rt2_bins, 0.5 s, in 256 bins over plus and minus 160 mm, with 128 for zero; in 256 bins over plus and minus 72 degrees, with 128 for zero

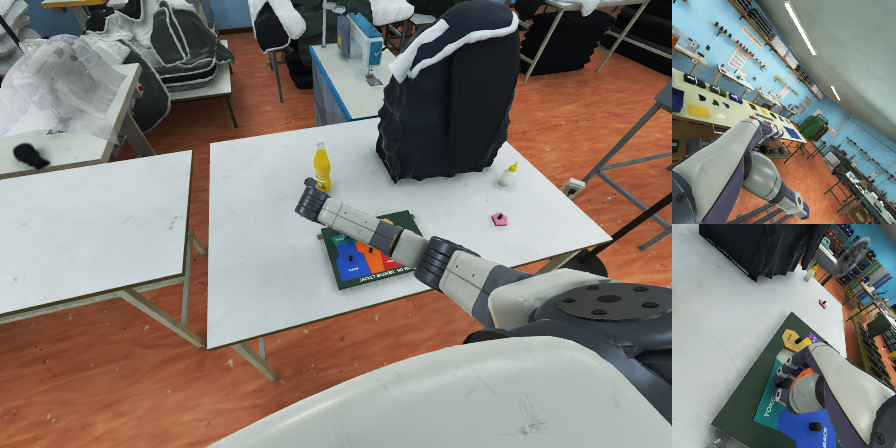R 551 -262 32, 2 -1 -100, -8 -100 1, 3, tips 15 38 124, 24 56 126, 6 56 125, -10 43 56, -22 42 51. L 211 648 634, 31 94 -15, 94 -33 -12, 96, tips 15 12 123, 21 -106 124, 4 -106 125, -13 -107 122, -28 -104 102. Head -24 52. Camera 119 -30 710, 56 -25 -79, -40 -92 0

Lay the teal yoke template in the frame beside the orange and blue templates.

0 128 121 156 128 128 128 153 128 114 128 128 142 127 128 141 128 128 126 134 128 127 133 128 128 128 128 128 128 0 128 128 128 128 128 128 128 128 128 128 128 128 128 128 128 128 128
